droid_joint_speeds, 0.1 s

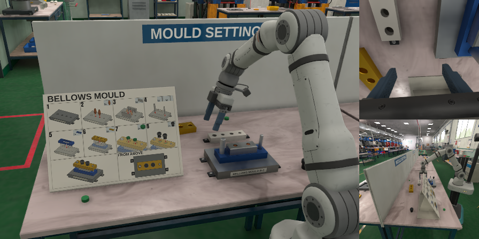R joints 61 29 94 21 59 -102, 388 -454 115, 27 16 -95, -49 87 1, 80. Torso joints 436. Base. Camera 279 595 622, 19 -88 -43, -97 -22 2

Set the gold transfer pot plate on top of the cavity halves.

[-0.16, 0.54, -0.79, 0.01, 0.20, 0.14, 0.27, 0.000, 0.000, 0.000, 0.00]
